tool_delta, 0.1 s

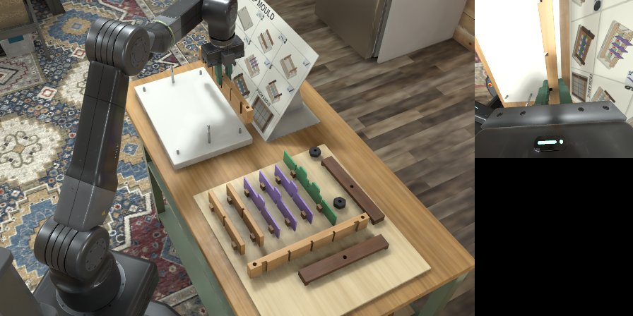R -44 931 1136, 0 100 -1, 90 0 44, 18. Base. Camera 1084, 0 75 67, 100 1 0

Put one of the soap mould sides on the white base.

R540499529500500502482 B500500500
